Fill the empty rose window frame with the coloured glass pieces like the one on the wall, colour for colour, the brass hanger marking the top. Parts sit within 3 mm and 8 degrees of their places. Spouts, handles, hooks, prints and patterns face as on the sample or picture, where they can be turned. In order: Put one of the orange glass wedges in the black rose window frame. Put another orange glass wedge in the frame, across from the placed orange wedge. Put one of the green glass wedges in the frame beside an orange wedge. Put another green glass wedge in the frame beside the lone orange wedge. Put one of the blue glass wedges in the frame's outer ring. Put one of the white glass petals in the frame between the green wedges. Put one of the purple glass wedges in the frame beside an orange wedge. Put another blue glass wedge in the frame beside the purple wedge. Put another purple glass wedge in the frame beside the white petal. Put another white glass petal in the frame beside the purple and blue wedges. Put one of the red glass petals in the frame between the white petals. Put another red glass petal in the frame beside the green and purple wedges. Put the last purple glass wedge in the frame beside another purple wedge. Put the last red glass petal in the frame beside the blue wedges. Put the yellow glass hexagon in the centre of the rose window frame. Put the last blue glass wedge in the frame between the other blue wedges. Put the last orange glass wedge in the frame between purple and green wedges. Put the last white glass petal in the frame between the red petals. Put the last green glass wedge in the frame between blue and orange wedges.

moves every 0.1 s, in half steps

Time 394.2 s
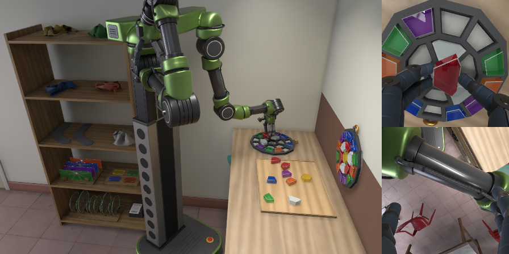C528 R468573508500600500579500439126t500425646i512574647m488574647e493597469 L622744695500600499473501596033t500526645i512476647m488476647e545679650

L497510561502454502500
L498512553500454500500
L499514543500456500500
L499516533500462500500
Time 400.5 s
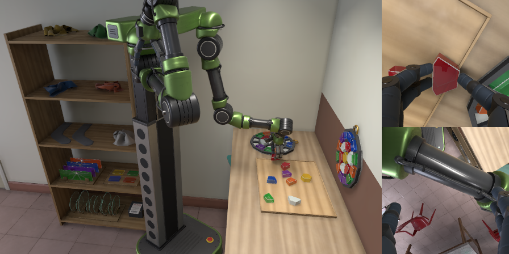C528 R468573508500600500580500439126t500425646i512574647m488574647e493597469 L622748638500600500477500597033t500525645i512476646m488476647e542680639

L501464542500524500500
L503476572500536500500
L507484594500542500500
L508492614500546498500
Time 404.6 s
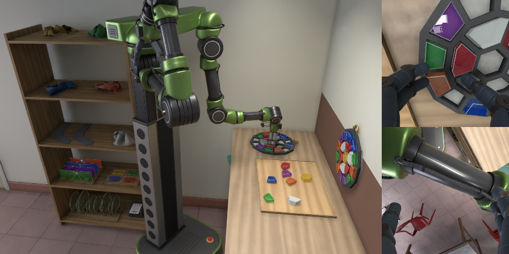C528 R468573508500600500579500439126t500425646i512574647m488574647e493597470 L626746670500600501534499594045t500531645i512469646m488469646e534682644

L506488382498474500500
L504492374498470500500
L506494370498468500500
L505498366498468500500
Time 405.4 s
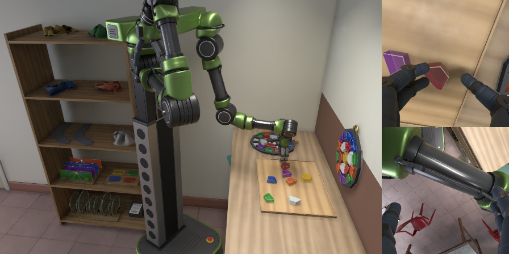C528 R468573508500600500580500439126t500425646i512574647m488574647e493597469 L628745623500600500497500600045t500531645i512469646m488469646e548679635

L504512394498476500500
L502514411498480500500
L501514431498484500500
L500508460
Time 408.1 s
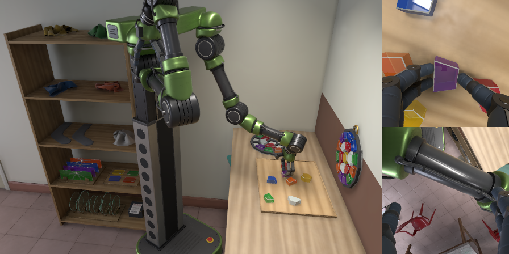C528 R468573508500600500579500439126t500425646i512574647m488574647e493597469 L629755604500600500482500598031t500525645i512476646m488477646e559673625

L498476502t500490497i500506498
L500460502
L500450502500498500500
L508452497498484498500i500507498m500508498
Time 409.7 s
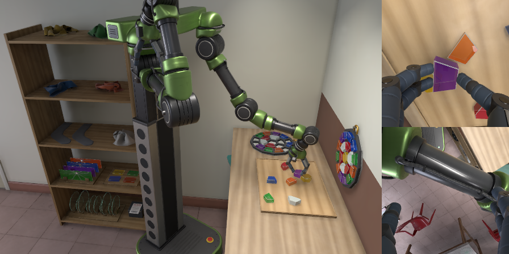C528 R468573508500600500579500439126t500425646i512574647m488574647e493597469 L640744589515599494416516552030t500524645i512477646m488477646e571666621

L494496485494454499500
L493496491494454501500
L491496497496456501500
L494496501498470500500
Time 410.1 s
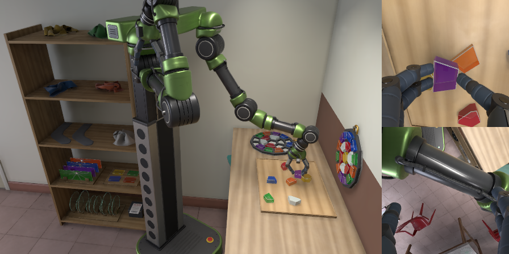C528 R468573508500600500579500439126t500425646i512574647m488574647e493597469 L639744587516599496405517526030t500524645i512477646m488477646e571667621

L496498501498486500500
hold
hold
hold
L495496505498484500500
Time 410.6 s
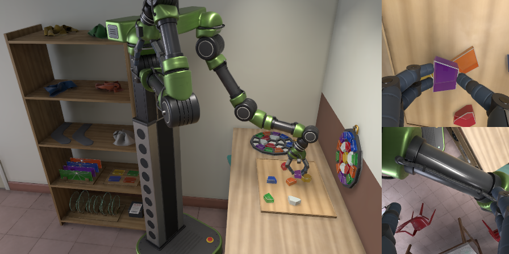C528 R468573508500600500579500439126t500425646i512574647m488574647e493597469 L639744587516599496404517523030t500524645i512477646m488477646e570667622

L491494509498468502500
L486494516496456503500
L487492520496454503500
L486494527496452501500
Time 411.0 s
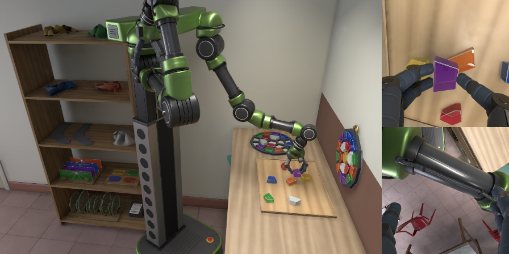C528 R468573508500600500580500439126t500425646i512574647m488574647e493597469 L637743589516599498401516500030t500524645i512477646m488477646e568669624

L485494531496454501500
L483494533496454503500
L484494537494454503500
L482496541494454503500
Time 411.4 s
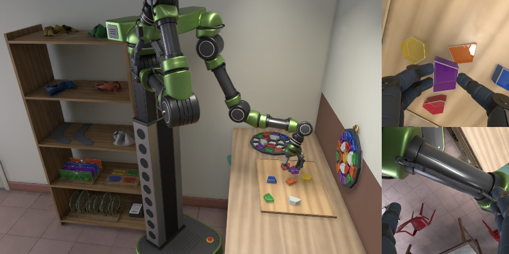C528 R468573508500600500579500439126t500425646i512574647m488574647e493597469 L635742595515599500405514471030t500524645i512477646m488477646e563673629

L483496545496454501500
L481496548496454501500
L479496550496452501500
L478498554496452503500
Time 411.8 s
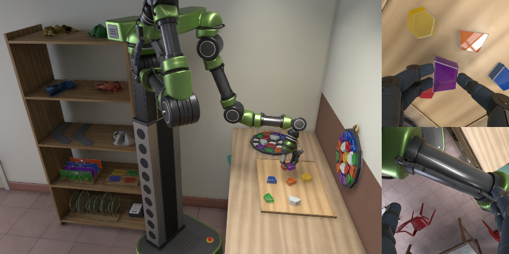C528 R468573508500600500579500439126t500425646i512574647m488574647e493597469 L632742603514599502417513445030t500524645i512477646m488477646e555676635

L478498554496454503500
L478498556496454503500
L479498558496454501500
L479500560498454500500
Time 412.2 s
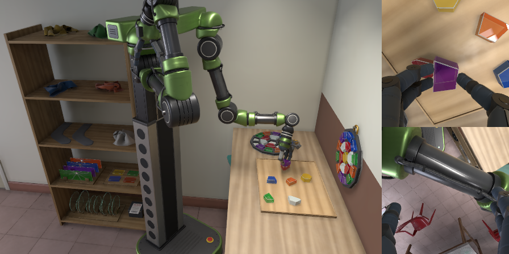C528 R468573508500600500579500439126t500425646i512574647m488574647e493597469 L628742613512599503437510423030t500524645i512477646m488477646e548679639

L479500562498454500500
L480498564498454500500
L478498564496454501500
L478500564496452501500
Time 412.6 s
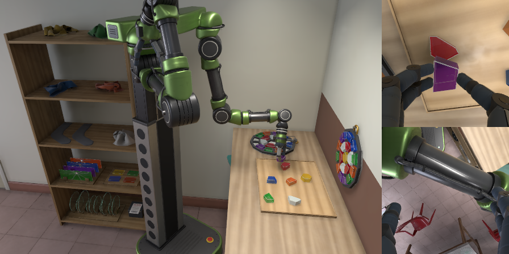C528 R468573508500600500579500439126t500425646i512574647m488574647e493597469 L625742624510599504461508408030t500524645i512477646m488477646e539681643

L476500567496452501500
L478500566498454500500
L478500566498454500500
L478500566498454500500
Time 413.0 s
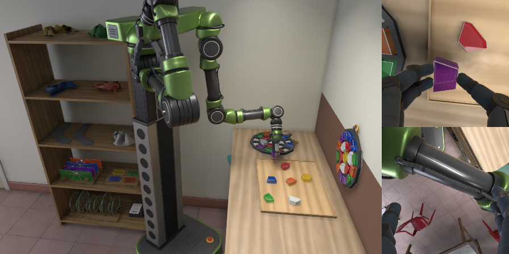C528 R468573508500600500579500439126t500425646i512574647m488574647e493597469 L621742636508600505490506401030t500524645i512477646m488477646e532682644

L476500569496454501500
L476500569496454501500
L478500568498454500500
L478500566498452500500
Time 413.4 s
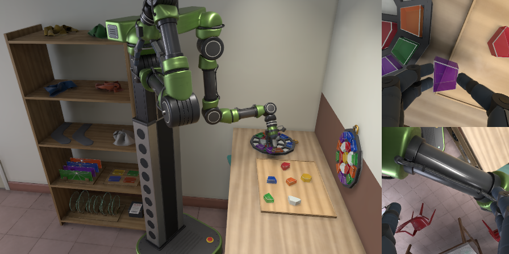C528 R468573508500600500579500439126t500425646i512574647m488574647e493597470 L617742648506600505518503402030t500524645i512477646m488477646e526682644

L480500566498452500500
L480502564498454500500
L480500564498454500500
L480500564498454500500
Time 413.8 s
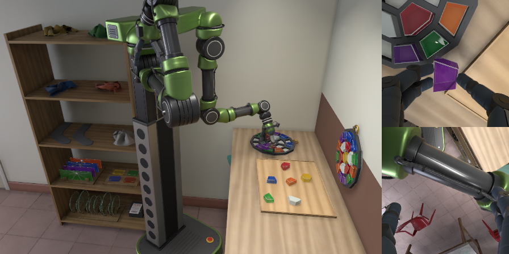C528 R468573508500600500579500439126t500425646i512574647m488574647e493597470 L613743659505600504546502411030t500524645i512477646m488477646e522682643

L479500562498454500500
L481502560498454500500
L481500560498452500500
L483500557498452500500
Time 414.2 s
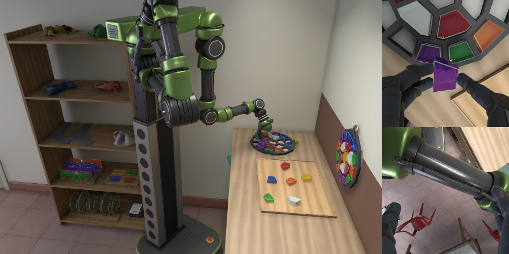C528 R468573508500600500579500439126t500425646i512574647m488574647e493597470 L610743670503600504570501428030t500524645i512477646m488477646e520682641

L482500555498454500500
L484500553498454502500
L484502551498454502500
L485502547498454500500
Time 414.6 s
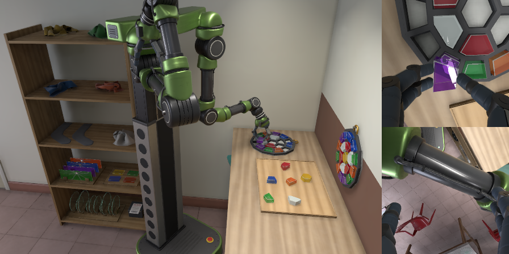C528 R468573508500600500579500439126t500425646i512574647m488574647e493597470 L607743680501600503587500451030t500524645i512477646m488477646e519682640

L484504543498454500500
L488504538498452500500
L489506536498452500500
L491508532498454500500
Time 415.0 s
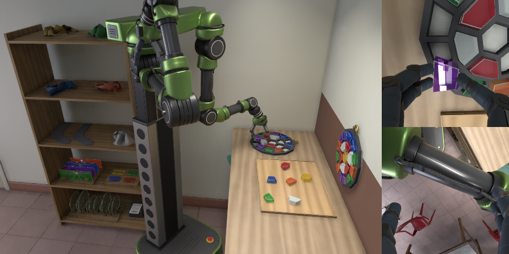C528 R468573508500600500579500439126t500425646i512574647m488574647e493597470 L605744687500600501598500479030t500524645i512477646m488477646e518682639

L490512528498454500500
L493516521498458500500
L495518517498464500500
L496512511500476500500
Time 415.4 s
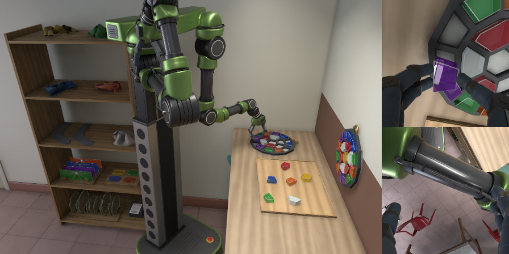C528 R468573508500600500579500439126t500425646i512574647m488574647e493597470 L604747691500600500600500505030t500524645i512477646m488477646e518682639

hold
hold
hold
hold
hold
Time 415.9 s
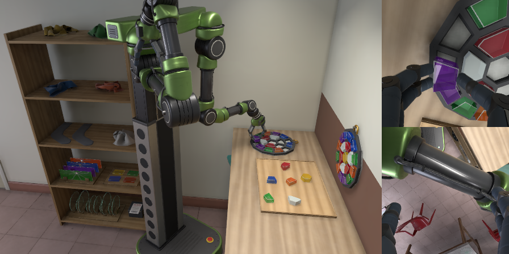C528 R468573508500600500579500439126t500425646i512574647m488574647e493597470 L604748691500600500599500510030t500524645i512477646m488477646e517682639

L498512502
L498526502500502500500
L498534502
L498534500t500494499i500505499m500506499
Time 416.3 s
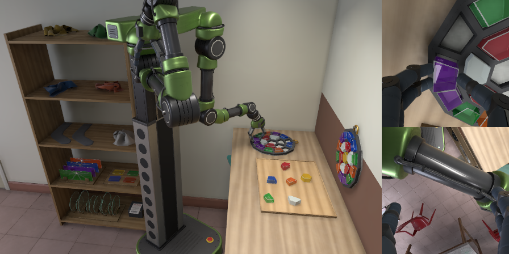C528 R468573508500600500579500439126t500425646i512574647m488574647e493597470 L604752691500600500600500509030t500524645i512477646m488477646e518682639

L498526502t500498500i500502500m500502500
L498516500t500501500i500499500m500499500
Lt500502500i500498500m500498500
L496502501i500497500m500498500
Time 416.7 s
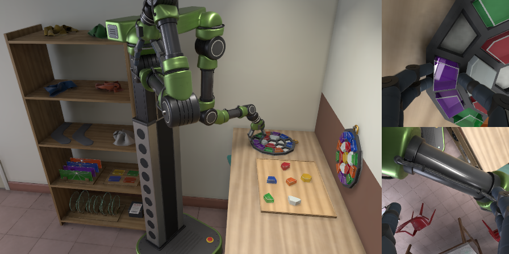C528 R468573508500600500579500439126t500425646i512574647m488574647e493597470 L604755691500600500600500509034t500526645i512475646m488475647e518682639

Li500498500
hold
hold
L498478502
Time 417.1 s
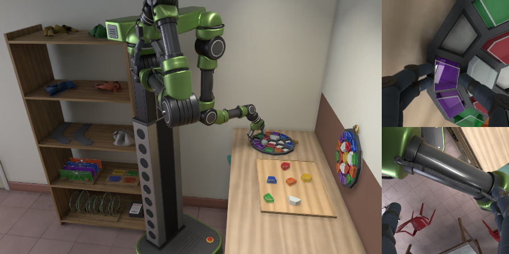C528 R468573508500600500579500439126t500425646i512574647m488574647e493597470 L603755691500600500600500509036t500527645i512474646m488475647e518682639

L502458498500502500500t500503500i500497500m500495500
L511450478500508500500t500506500i500495500m500494500
L519456454500518500500t500505500
L528466431498526500500
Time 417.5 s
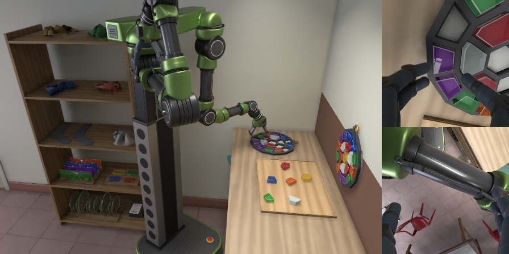C528 R467573508500600500579500439126t500425646i512574647m488574647e493597470 L606747686500600500600500503045t500532645i512469646m488469647e517682639

L535474415498534500500
L542482404498540500500t500501500
L544488396500544500500
L547492389500546498500
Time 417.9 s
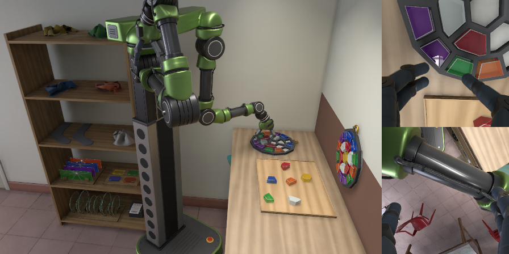C528 R468573508500600500580500439126t500425646i512574647m488574647e493597470 L613744669499600501598501478047t500533645i512469646m488469647e516682640

L549496385498548498500
L551500385498548500500
L551504385498548500500
L549506387498546498500
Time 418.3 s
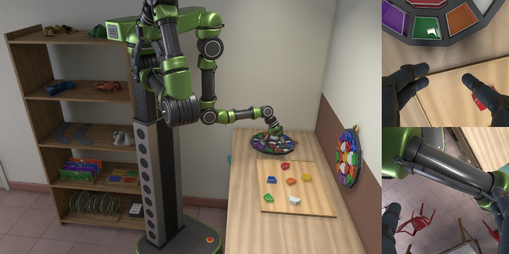C528 R467573508500600500580500439126t500425646i512574647m488574647e493597470 L622744648499600501587501451047t500533645i512469646m488469647e521682643

L548508391498546498500
L543510400498544498500
L538514409498542500500
L532516422498534500500
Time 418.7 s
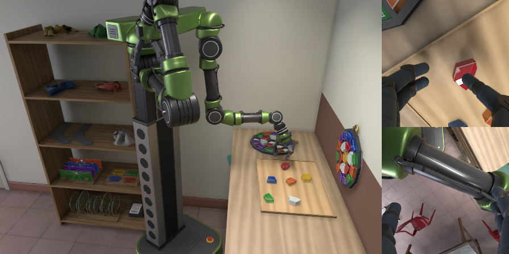C528 R468573508500600500580500439126t500425646i512574647m488574647e493597470 L630746630500600501571501429047t500533645i512469646m488469647e530682643

L527518437498528500500
L516512461
hold
hold
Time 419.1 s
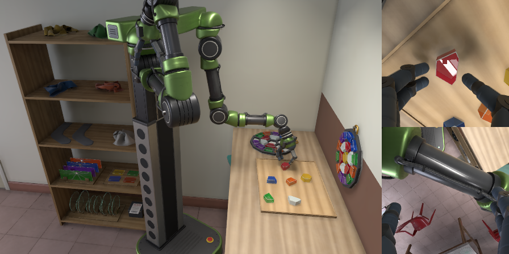C528 R468573508500600500580500439126t500425646i512574647m488574647e493597469 L633748623500600500564501423047t500533645i512469646m488469647e536681642

hold
hold
L500514502
L503528504500496500500
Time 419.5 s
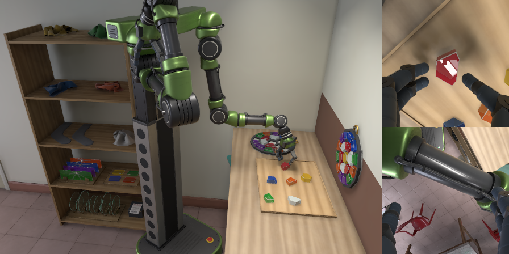C528 R467573508500600500579500439126t500425646i512574647m488574647e493597469 L633750623500600500564500423047t500533645i512469646m488469647e536681642

L503534504
L500528502t500496500i500504500m500505500
L500518500t500495500i500505500
L500510500m500506500
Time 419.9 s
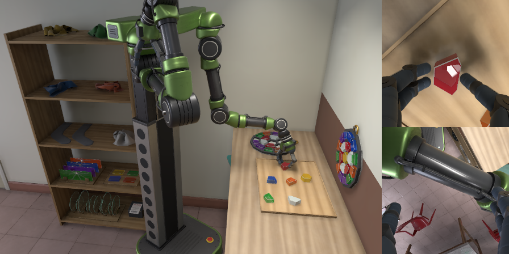C528 R468573508500600500580500439126t500425646i512574647m488574647e493597469 L633755623500600500565500424040t500529645i512472646m488473647e538681642

Lt500496500i500505500m500506500
Lt500496500i500505500m500506500
L498500502t500499500i500505500m500506499
Li500501500m500502499
Lt500495499i500502499m500504499
L498498500t500491498i500504499m500506499
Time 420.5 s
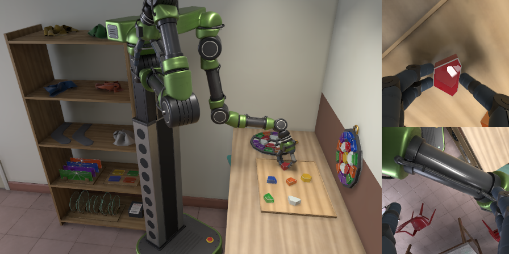C528 R468573508500600500579500439126t500425646i512574647m488574647e493597469 L633755623500600500565500424034t500527645i512476646m488477647e538681642

L498488500t500489497i500506498m500508498
L498476502
L500460502i500507498m500509497
L499448504
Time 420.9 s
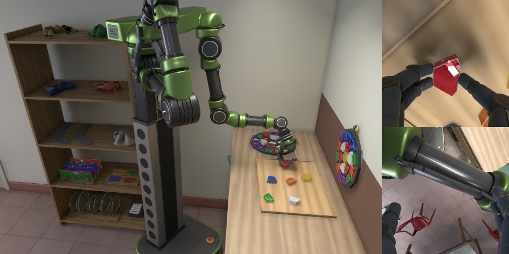C528 R468573508500600500580500439126t500425646i512574647m488574647e493597469 L633751623500600500565500424033t500526645i512476646m488477647e537681642

L501448518500492500500
L504456538500482500500
L510468563500472500500
L513476583500466500500
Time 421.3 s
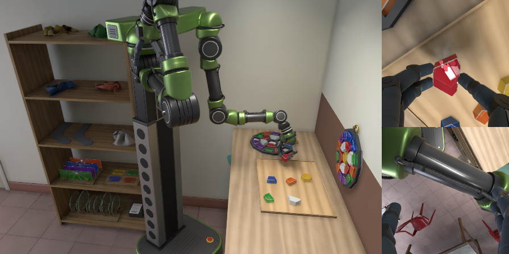C528 R467573508500600500579500439126t500425646i512574647m488574647e493597469 L635743631500600500573500432033t500526645i512476646m488477647e536681643

L516484601500460500500
L518488615500458500500
L518494625500454500500
L519498631500454500500
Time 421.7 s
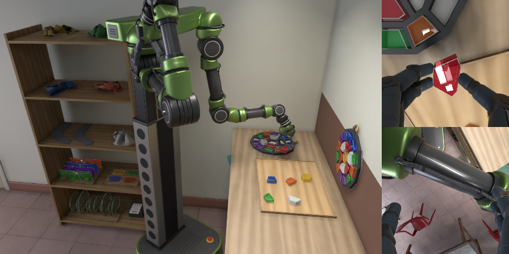C528 R468573508500600500579500439126t500425646i512574647m488574647e493597469 L638742651500600499589500454033t500526645i512476646m488477647e537681645

L519502633502454500500
L521504634502454500500
L521508630502454500500
L520512624502454500500
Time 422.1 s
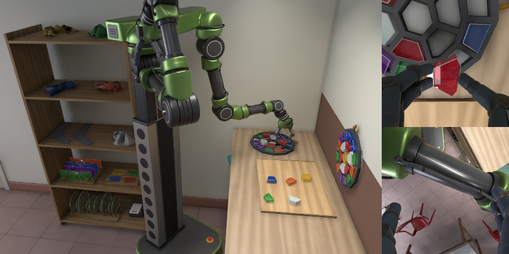C528 R468573508500600500579500439126t500425646i512574647m488574647e493597469 L642743674500600499598500481033t500526645i512476646m488477647e543680650

L518514615502456500500
L514516603502460500500
L512518587502466500500
L509518567502472500500
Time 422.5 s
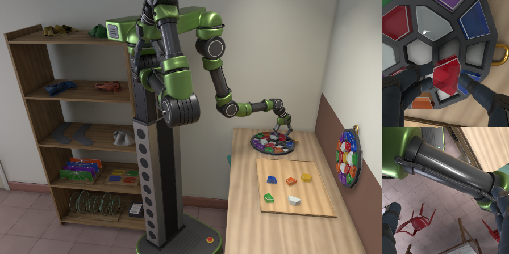C528 R468573508500600500579500439126t500425646i512574647m488574647e493597469 L645747692499600499600501505033t500526645i512476646m488477647e549678655

L504512540
L501504518
L499500504
hold
hold
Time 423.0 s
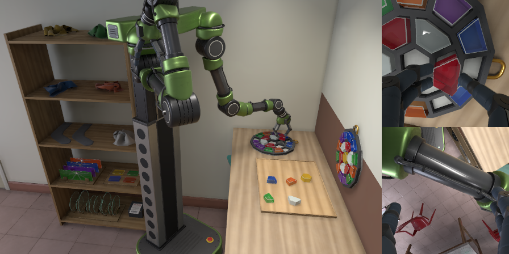C528 R468573508500600500579500439126t500425646i512574647m488574647e493597470 L645748696500600500599500510033t500526645i512476646m488477647e551677657

hold
hold
L498496498
hold
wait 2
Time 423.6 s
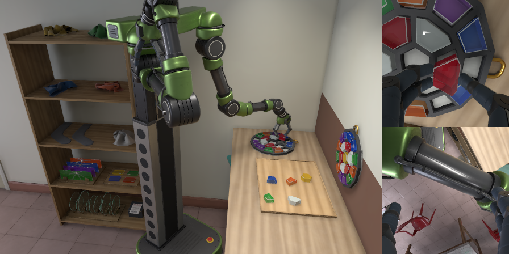C528 R468573508500600500579500439126t500425646i512574647m488574647e493597470 L645748696500600500600500510033t500526645i512476646m488477647e551677657

L498514498
L498528498500502500500
L498536498
L498534500t500493498i500506498m500507498
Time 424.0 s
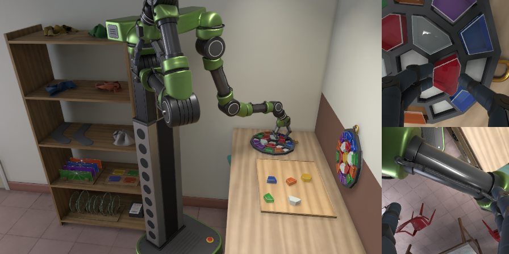C528 R468573508500600500579500439126t500425646i512574647m488574647e493597469 L645753695499600500600501509033t500526645i512476646m488477647e552677657

L498526500t500498500i500502500m500502500
L498516500t500501500i500499500m500499500
Lt500502500i500497500m500498500
Lt500503500i500496500m500497500
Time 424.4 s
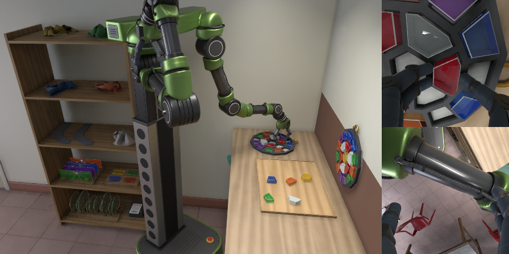C528 R468573508500600500579500439126t500425646i512574647m488574647e493597469 L645756695500600500600500509037t500528645i512474646m488475647e553676658

Lt500503500i500496500m500496500
Lm500495500
Lt500501500i500498500
L498496502
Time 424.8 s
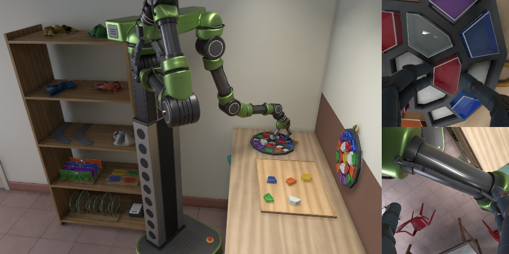C528 R468573508500600500579500439126t500425646i512574647m488574647e493597470 L645756695500600500600500509043t500531645i512471646m488470647e553676658

L498476502i500499500
L498454498t500504500i500496500m500496499
L501450478500504500500t500508500i500492500m500493499
L503458455500508500500m500493500
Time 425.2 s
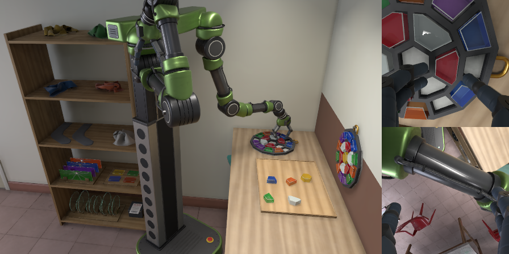C528 R468573508500600500579500439126t500425646i512574647m488574647e493597470 L645749693500600500600500508053t500536645i512466647m488465646e551677657

L505470428500514500500
L506478408498518500500
L509484389498522500500
L509488379498524500500
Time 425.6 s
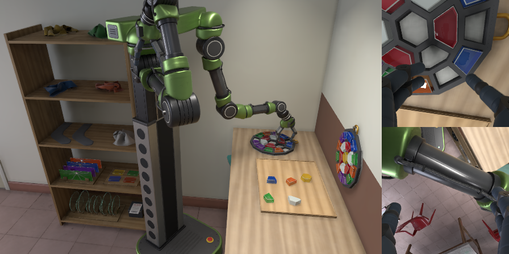C528 R468573508500600500579500439126t500425646i512574647m488574647e493597470 L647745676499600500600501496059t500538645i512463646m488462647e548678652

L508492373500528500500
L510492369500530498500
L509496367498532500500
L509496367498532500500
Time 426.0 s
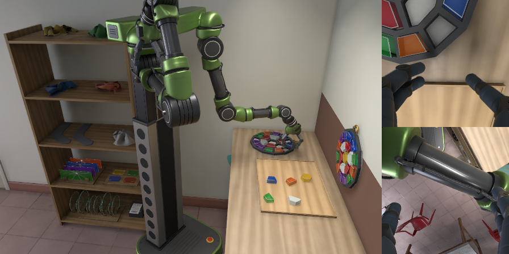C528 R468573508500600500580500439126t500425646i512574647m488574647e493597470 L649744653499600500598501478059t500538645i512463646m488462647e547679647

L511498367498532500500
L511500367498532498500
L511502367498532498500
L509504367498532500500
